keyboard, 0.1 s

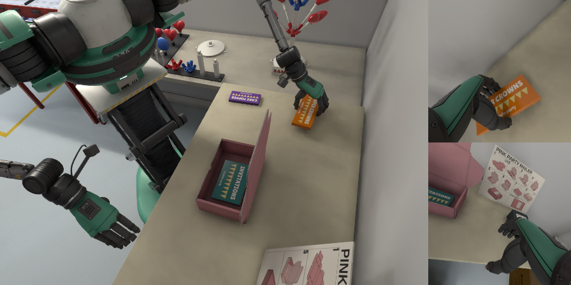R -305 621 235, 10 99 9, 78 -2 -63, 73, tips 15 3 124, 21 91 125, 4 91 125, -13 91 122, -28 93 108. L 276 725 680, 0 100 -1, -88 1 48, 65, tips 15 -6 125, 21 -86 125, 4 -86 125, -13 -86 122, -27 -83 110. Base. Camera 773, -9 79 61, 99 11 0

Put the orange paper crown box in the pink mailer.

R> x1 L> a22 r5 s1 q1 x15
